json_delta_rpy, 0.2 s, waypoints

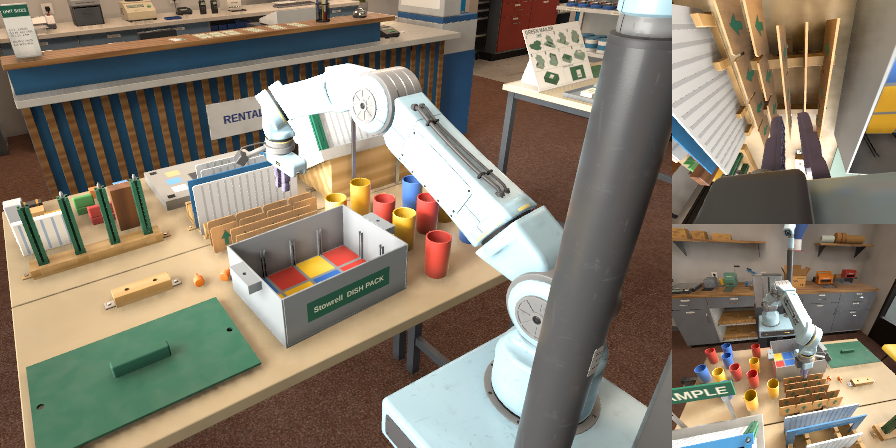R 747 94 165, 12 0 -99, -98 -13 -12, 14. Base. Camera -241 535 661, 75 -44 -50, -53 -85 -3

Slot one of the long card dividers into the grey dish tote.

{"arm": {"position": {"x": 30.4, "y": 20.2, "z": -27.0}, "rotation": {"roll": 0.6, "pitch": -0.9, "yaw": -5.0}}}
